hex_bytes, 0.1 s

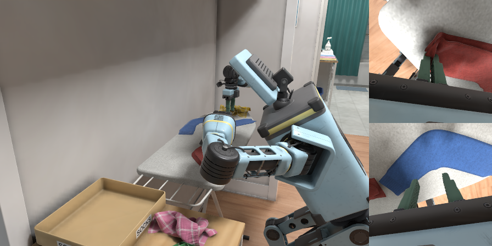R 252 474 1602, 1 100 -1, 56 0 83, 46. L 134 567 1088, -3 100 6, -37 -7 93, 4. Base. Camera 1466, 0 33 95, 100 1 0

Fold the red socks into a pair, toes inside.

80080080080080080095980781E7D0800800800F80800800800
